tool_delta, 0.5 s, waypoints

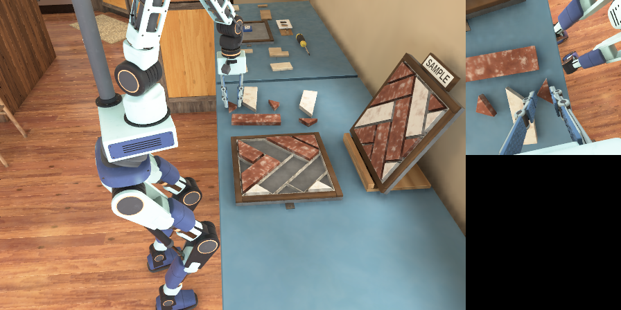R -22 714 1184, 0 100 0, -100 0 -6, 33. Base. Camera 1609, -2 63 77, 100 3 0

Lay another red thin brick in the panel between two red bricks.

R500500500500500500488 B500500500
